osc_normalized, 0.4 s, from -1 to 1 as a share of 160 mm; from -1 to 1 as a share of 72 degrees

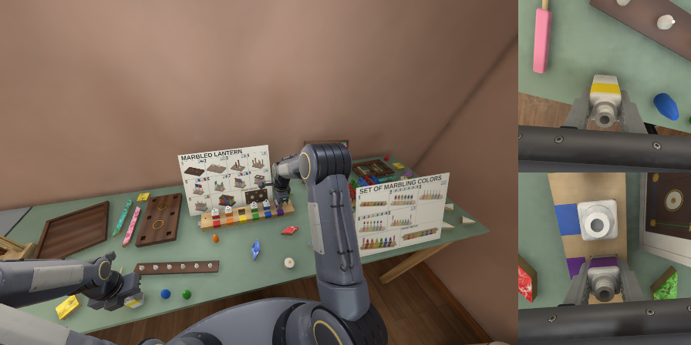R 544 -219 50, 0 0 -100, 100 0 0, 31. L 279 360 44, 0 0 -100, 19 -98 0, 31. Base. Camera 54 -17 734, 72 -16 -67, -21 -98 0

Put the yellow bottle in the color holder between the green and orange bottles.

[0.000, 0.000, 0.000, 0.000, 0.000, 0.000, 0.12, 0.000, 0.000, 0.000, 0.000, 0.000, 0.000, 0.53, 0.000, 0.000, 0.000]
